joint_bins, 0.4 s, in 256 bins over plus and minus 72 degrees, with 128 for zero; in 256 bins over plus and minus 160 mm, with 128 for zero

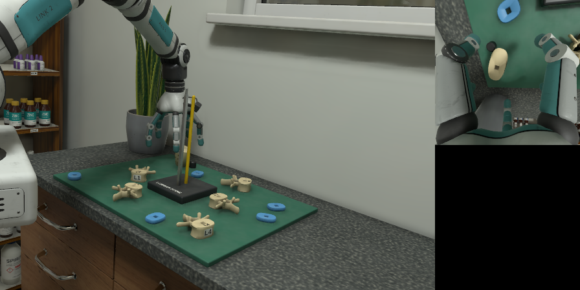R joints -36 47 72 -3 57 -103, 617 392 96, 9 1 -100, -77 64 -7, 144, tips 0 -80 147, 76 -25 147, 47 65 147, -47 65 147, -76 -25 147. Torso joints 728. Base. Camera 87 -687 391, 52 82 -24, 85 -51 10

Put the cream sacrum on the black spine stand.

125 122 138 123 121 135 255 128 123 128 132 126 127 130 132 128 125 132 127 124 127 127 128 128 128 128
